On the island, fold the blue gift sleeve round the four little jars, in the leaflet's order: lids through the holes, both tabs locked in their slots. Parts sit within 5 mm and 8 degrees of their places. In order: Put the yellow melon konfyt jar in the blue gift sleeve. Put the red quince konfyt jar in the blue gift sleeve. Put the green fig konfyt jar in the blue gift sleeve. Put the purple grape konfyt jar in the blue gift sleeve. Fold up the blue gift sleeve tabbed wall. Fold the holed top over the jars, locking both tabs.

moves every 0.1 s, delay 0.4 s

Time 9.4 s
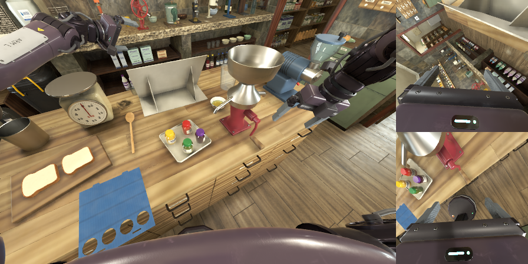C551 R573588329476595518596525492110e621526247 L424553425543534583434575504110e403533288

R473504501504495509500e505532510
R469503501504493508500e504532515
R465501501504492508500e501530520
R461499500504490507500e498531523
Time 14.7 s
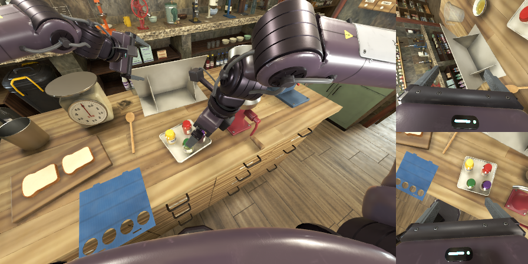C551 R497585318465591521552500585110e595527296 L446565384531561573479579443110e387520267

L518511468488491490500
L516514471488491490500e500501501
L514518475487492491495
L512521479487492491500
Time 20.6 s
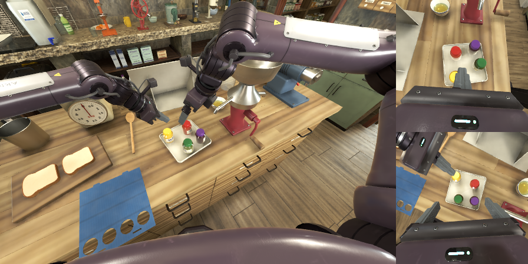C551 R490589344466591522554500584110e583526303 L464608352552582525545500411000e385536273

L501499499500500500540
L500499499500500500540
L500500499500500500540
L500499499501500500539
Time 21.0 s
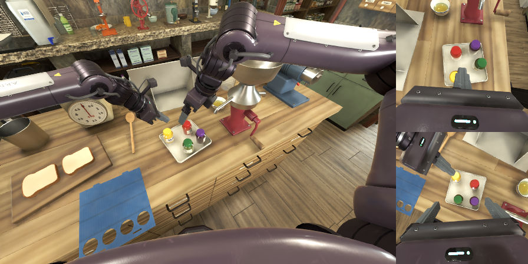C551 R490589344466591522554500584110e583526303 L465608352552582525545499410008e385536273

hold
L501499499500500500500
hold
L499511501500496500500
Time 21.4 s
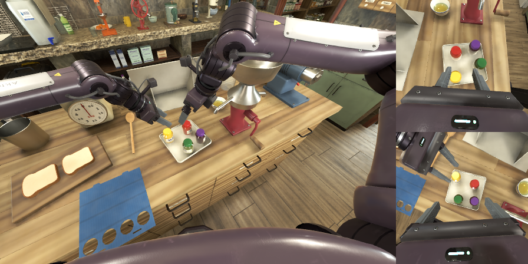C551 R490589344466591522554500584110e583526302 L464608352552582526545500410072e385536273

L494531507500490501500
L493544509500488501500
L495548506500491500500e505521510
L497544503500495500500e505519509
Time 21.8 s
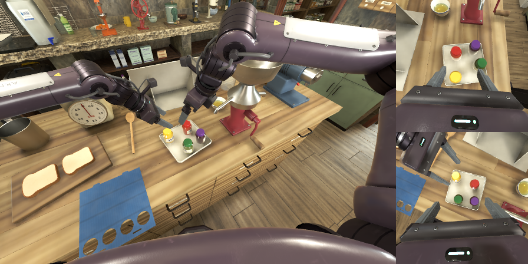C551 R490589344466591522554500584110e583526303 L464612353550582528549500413075e385537273

L499536500e504517507
R501499498 L500526498501499500500e505513506
L500515498
L500506499
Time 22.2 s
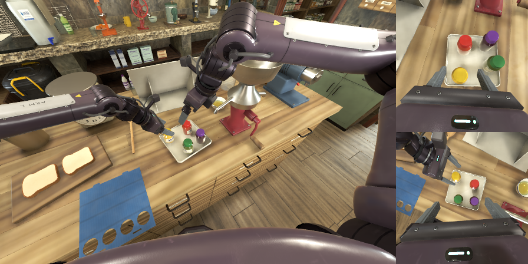C551 R490590344466591522554500584110e583526302 L462630356547582533558499419075e386546277

hold
hold
L501499499500500500460
L501499499500500500460
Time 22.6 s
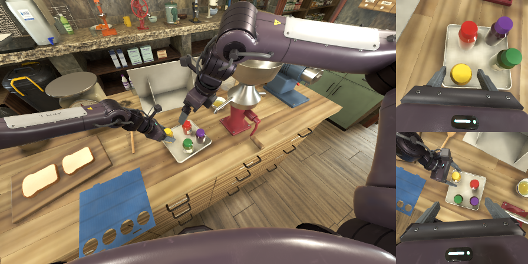C551 R490589344466591522554500584110e583526303 L462638356546582534559500419075e387550278

L500499499500500500460
hold
L500499499500500500460
L501499499500500500460
L501496499500500500490
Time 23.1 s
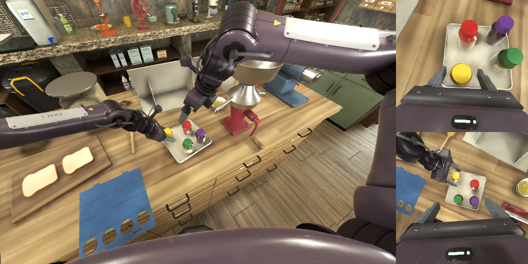C551 R490589344466591522554500584110e583526302 L462639356546582534559500419060e387550278

L501478499500500500490
L501457499500500500490
L500447499
L500449498500501500500e500476495
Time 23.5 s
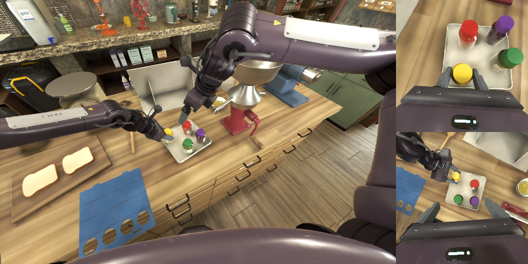C551 R490589344466591522554500584110e583526302 L462638356546582533559500419049e387550278

L501456497500506500500
R500500502 L502464496500511500500
R494505517500499500500 L501475489500515500500
R488510533500498500500 L501483482500516500500
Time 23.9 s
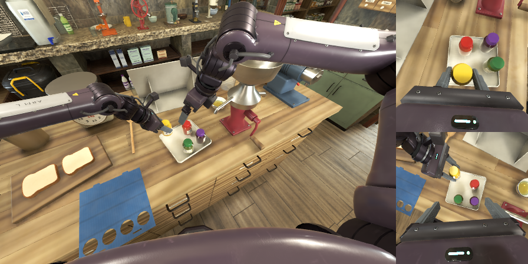C551 R490589344466591522554500584110e583526302 L462618356547582533558500419049e385541274

R486514539500498500500 L500491480500516500500
R487518537501498500488 L500493480500517499500
R489524532501497500500 L500494478500517499500
R492530526501497500465e477513510 L501494478500516500500
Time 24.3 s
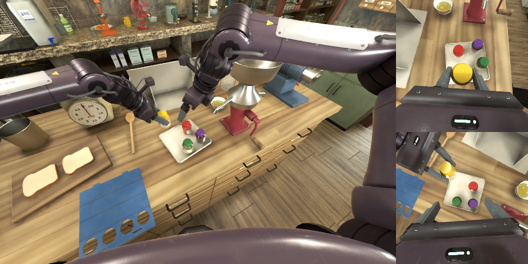C551 R487592352466592521553500585110e578527305 L462607351552582523540500408049e384535272

R495535516501498501500e484515508 L501496486500510500500
R498534507501498501500
R500524503
R501511500
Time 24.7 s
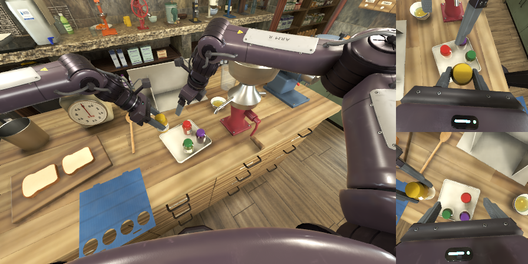C551 R482603366465592520549500587089e568532310 L462604342557582509516500401049e384534270

R501503499
hold
hold
hold
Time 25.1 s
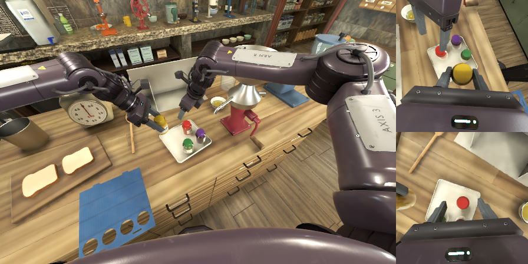C551 R481613369464591519547500588075e566537311 L462604341557582507513500401049e384533270

R501518498
R501536498
R501543498499500500500
R501540498
R501532498e493516503
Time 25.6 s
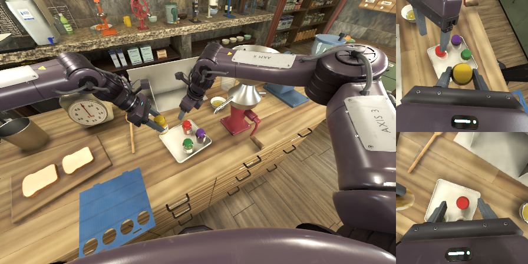C551 R481614369464591520548500588075e566539312 L462604341557582507513500401049e384533270

R501521498e495510502
R501512498e495506501
R501507498e497505501
R501502499
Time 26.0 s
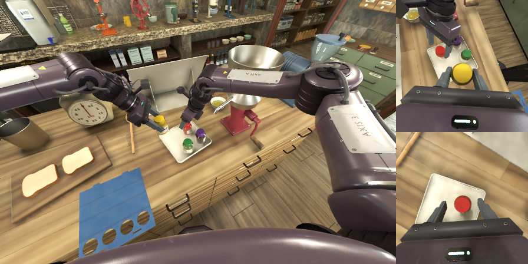C551 R481633368464592518547501588075e564548313 L462604341557582507513500401049e384533270

hold
L501499498
R501499499500500500460
R501499499500500500460
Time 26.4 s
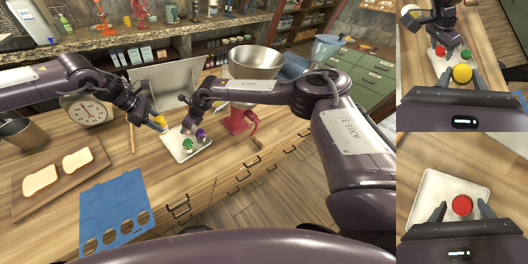C551 R481639369464591519547501588075e564549314 L462604341557582507513500401049e384533270

R500499498501500500460
hold
hold
R501499499500500500460
R501499499500500500460
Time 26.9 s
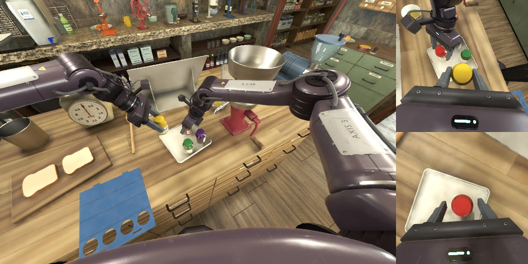C551 R481639369464591519548500588075e564550314 L462604341557582507513500401049e383533270

R501499499500500500490
R501496499500500500490
R501479499500500500490
R501461499
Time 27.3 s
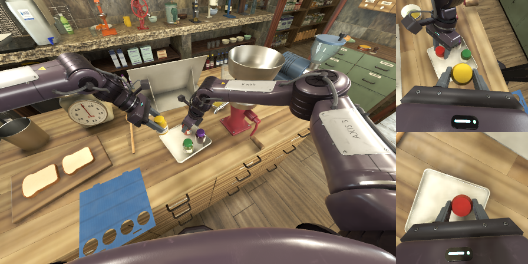C551 R481639369464591519548500588049e564550314 L462604341557582507513500401049e383533270

R501453498
R502454495e503477496
R505463485500496500500
R509474473500492500500
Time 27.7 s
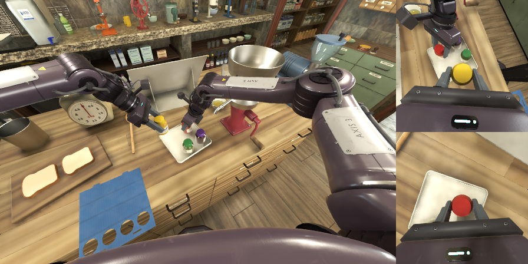C551 R481630368465591519547500588049e565546313 L462604341557582507513500401049e383533269

R513487463499490501500
R515496457500489501500
R515501455500489500500e526498490
R513501458499489500500
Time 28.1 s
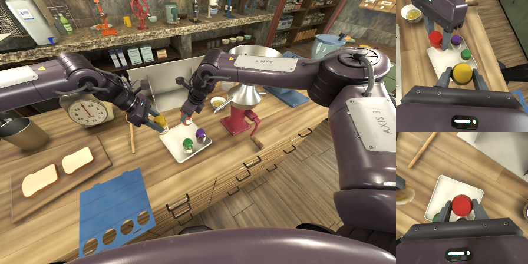C551 R483613360463591517541500591049e571537310 L462604341557582507513500401049e384533270

R507500474499493500500
R502500491
hold
hold
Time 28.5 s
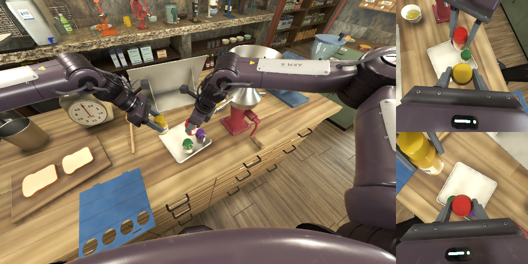C551 R489614344461591511527500596049e583536306 L462604341557582507513500401049e383533270

hold
hold
R501498497
hold
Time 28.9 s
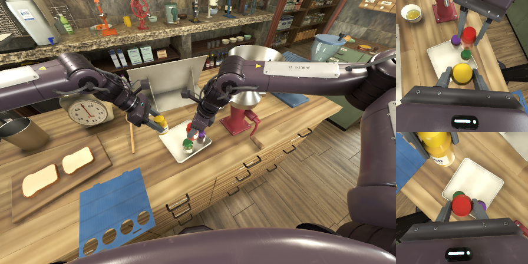C551 R489614342461591509525501597049e584536305 L462604341557582507513500401049e384533270

hold
hold
B499500503
B498499511
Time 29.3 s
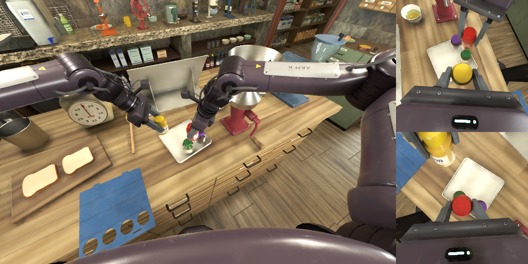C551 R489614342461591509525501597049e584536306 L462604341557582507513500401049e383533270

B496499522
B493498534
B490497545
B489497554
R500498498501500500500 B487497562
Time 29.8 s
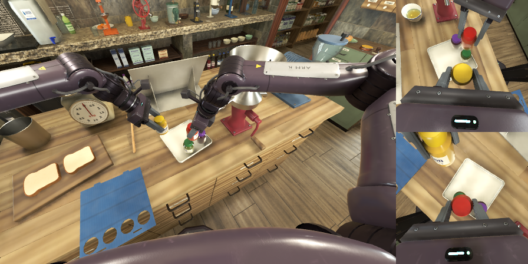C551 R489614342460591509525501597049e583536306 L462604341557582507513499401049e383533268

B486496568
B485495572
B485495574
B485495575
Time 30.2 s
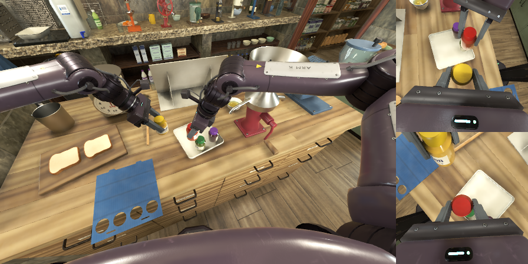C551 R489614342461591510525501597049e582536307 L462604341557582507513500401049e382533266

B485495574
B485495571
B487496566
B488496559
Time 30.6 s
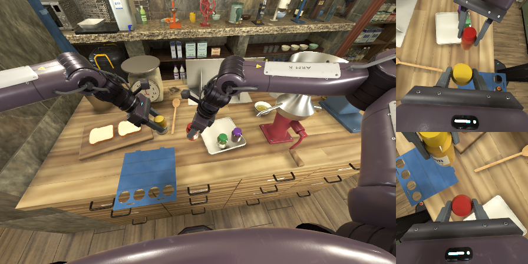C551 R489614342461591510525500597049e582536307 L462604341557582507513500401049e382533265

R502499499 B490497551
B492498541
B494498530
B496499519
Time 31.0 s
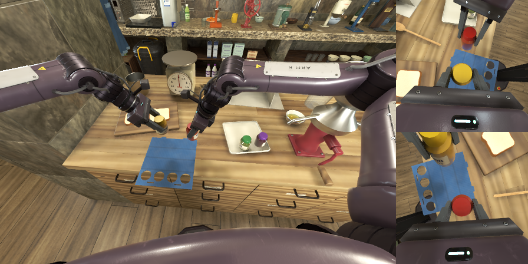C551 R489614342461591510525500597049e583536307 L462604341557582507513500401049e383533267

hold
hold
hold
hold
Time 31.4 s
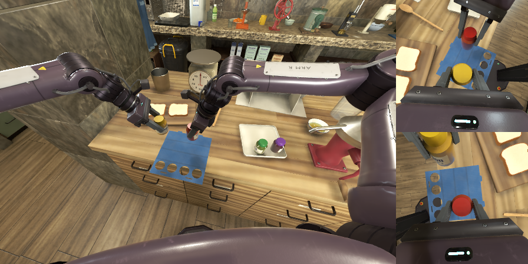C551 R489614342461591510525500597049e584536306 L462604342557582507513500401049e384533270

hold
hold
R501499500
R502499501
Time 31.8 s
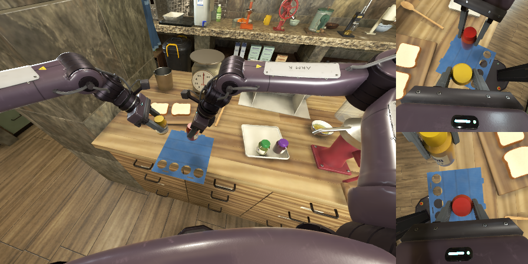C551 R489614342461591510525500597049e584536305 L462604341557582507513499401049e383533270

R501499501
hold
hold
hold
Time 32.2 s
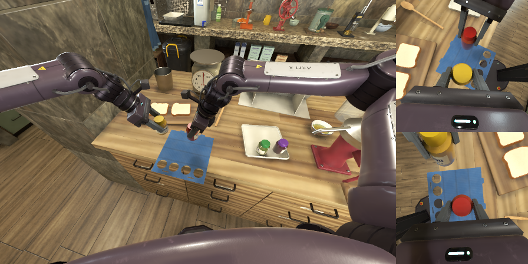C551 R489614342461591510525500597049e584536306 L462604341557582507513500401049e383533270

hold
hold
R501499499
hold
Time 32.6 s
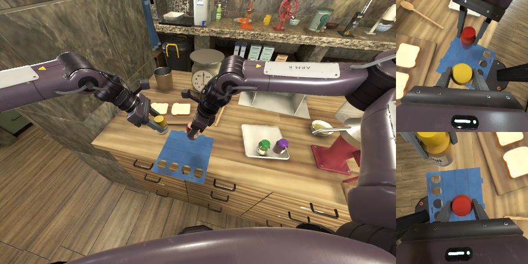C551 R489614342461591510525500597049e584536305 L462604341557582507513500401049e383533270

R501499499
R501499499
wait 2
R500517500
R500536500
R500543500
R501540500e492519506
R501531499e495512504
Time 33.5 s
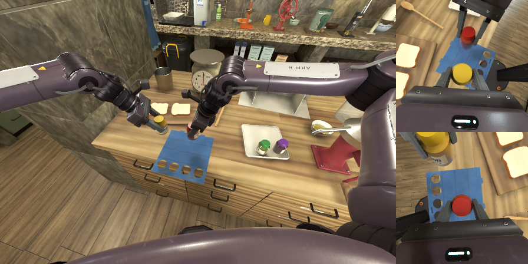C551 R489620343461591510525500597049e584538306 L462604341557582507513500401049e383533270

R501520498
R501512498
R501507498501500500526
R500502499
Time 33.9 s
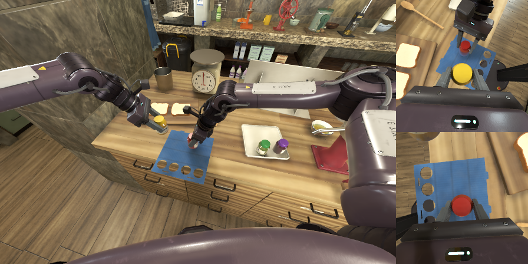C551 R489635343461591510525500597049e582546308 L462604341557582507513500401049e383533270

R500500499500500500500
hold
hold
hold
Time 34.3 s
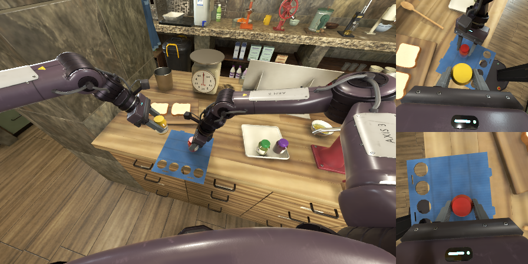C551 R489639343461591511525499597049e581548309 L462604341557582507513500401049e383533270

R501496499
R501481499
R501465498
R500459493500501501500
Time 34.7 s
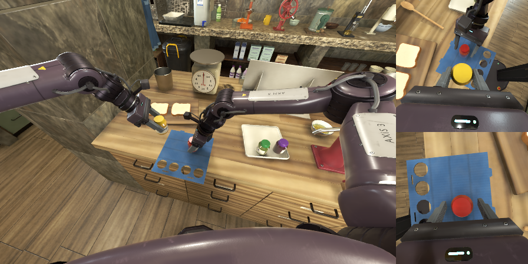C551 R489639343461591510525500597075e581548309 L462604341557582507513500401049e383533270

R500461486501502502500e510484493
R499468477502503506500e518490489
R498474469503504510500 L503500499500501500500
R498478464503505510500 L515502502500507500500
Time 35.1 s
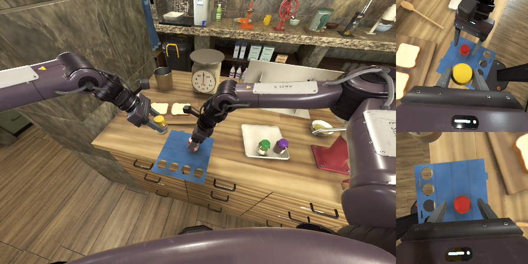C551 R489627342460591511525500597075e584543307 L462604341557582507513500401049e383533270

R498481466503505510500 L526504506500513500500
R499489479501503506500 L528507507501516501500
R500497493500501502500 L525509506501516500500
L520514505500515500500
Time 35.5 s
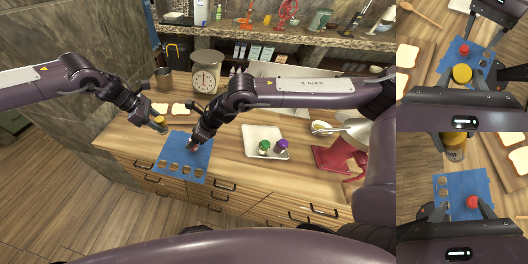C551 R488615330450585517532499595075e595541301 L464605342558582504508500400049e386533273

L516519503500514500500
L511514501501509500500
L505506499501504500500
hold
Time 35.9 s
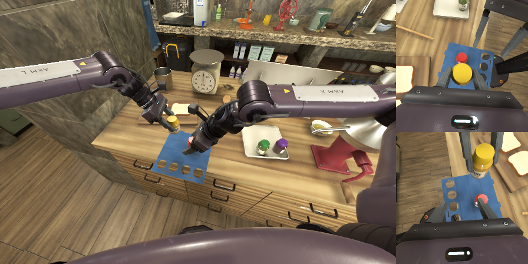C551 R488612325446582520534500594075e597542298 L475610345556582490484499401049e398533284

hold
hold
hold
hold
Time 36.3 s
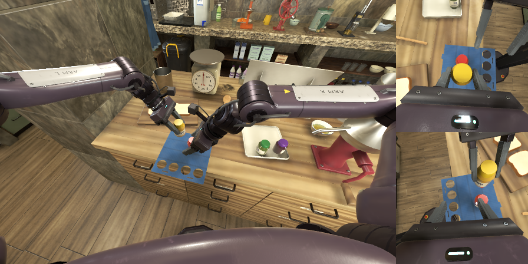C551 R488612324446582520534500594075e597542298 L478614346555582486475500403049e403534288

hold
hold
hold
hold
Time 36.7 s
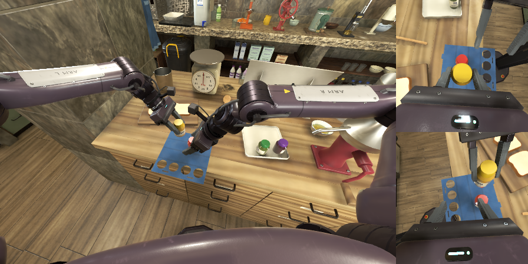C551 R488612325446582520534500594075e598542298 L478614346555582486475500403049e403534288

R499499498 L499499498
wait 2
R500499499
hold
L500508498
L501526498
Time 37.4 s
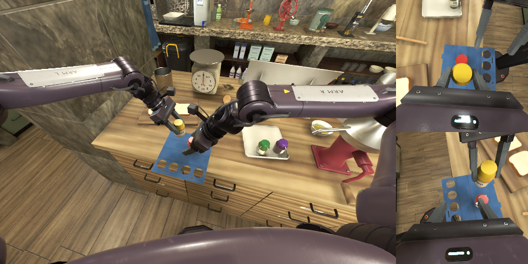C551 R487612324446582520534500594075e597542298 L478614346555582486475500403049e403534288

L501539499
L500542499e510522509
L500537498e509519507
L500526498e507514505
L500516498500500500500
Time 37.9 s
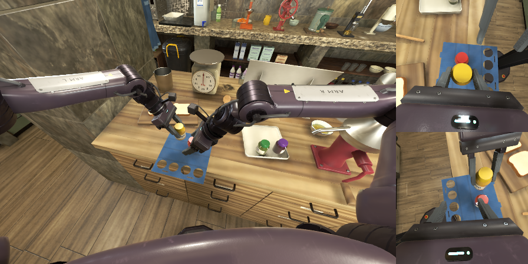C551 R487612325446582520534500594075e597542299 L479627346555582486475500403049e404540290

L500508499
L499505499500500500526
hold
hold
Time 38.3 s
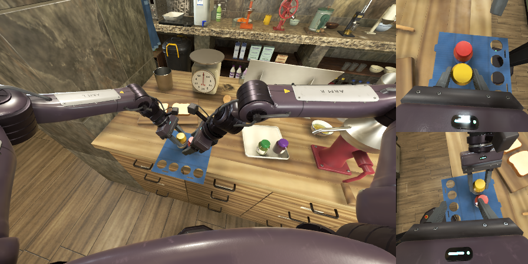C551 R487612324446582520534500594075e597542298 L479638345555582485475500403049e406546292

hold
L500499498
hold
L500488498
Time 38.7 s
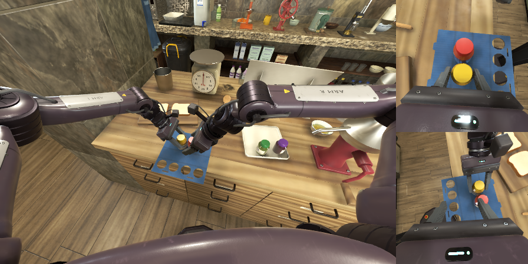C551 R487612324446582520534500594075e597542298 L479639346555582485475500403069e407547292

L499468499
L504458502500498500500
L513461505500495502500
L524471510500491503500
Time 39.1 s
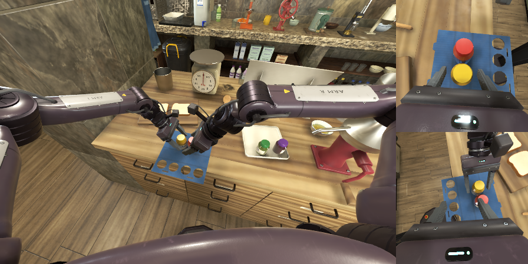C551 R487612324446582520534500594075e597542298 L479637345555582485475500403075e406546292

L534482516500488504500
L539490519500486506500
L540492520500485506500e538496513
L540491520500484505500
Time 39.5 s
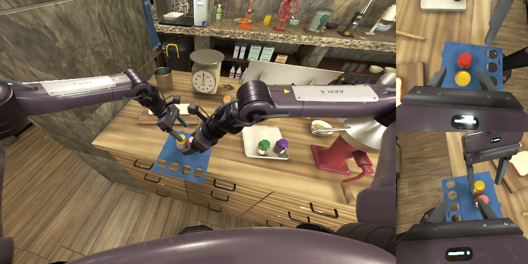C551 R487612325446582520534500594075e598542299 L484621349555583490482500402075e407539292

L539490519500484505500
L539491518500485506500
L539491519501485506500
L530493514501488504500
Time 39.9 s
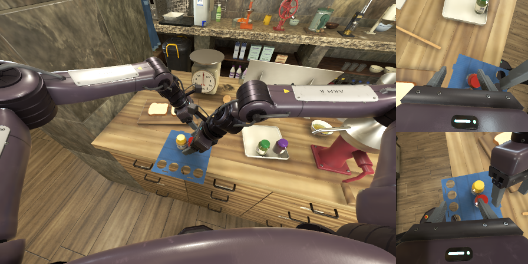C551 R487612324446582520534500594075e597542298 L502617358548588501506498400075e422537296

L513496505
hold
hold
hold
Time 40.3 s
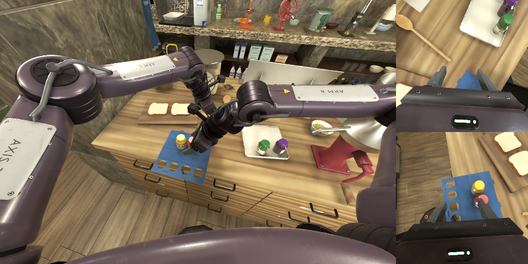C551 R487612324446582520534500594075e597542298 L518614366539591511527499404075e443537299

hold
hold
L500500498
hold
